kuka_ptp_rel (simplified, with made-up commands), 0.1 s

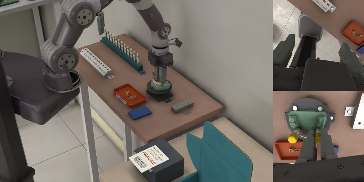R joints 29 32 25 92 0 31 168, 418 -384 99, 0 0 -100, -28 -96 0, 14. L joints -36 25 9 90 0 56 36, 409 -62 254, 0 0 -100, 0 -100 0, 94. Torso joints 914. Base. Camera -865 -1059 1061, 69 43 -58, 50 -86 -4

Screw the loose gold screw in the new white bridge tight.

R: PTP_REL {A1 -0.01, A2 -0.04, A3 0.05, A4 -0.01, A5 -0.02, A6 0.00, A7 -7.48}
R: GRIP(24.9)
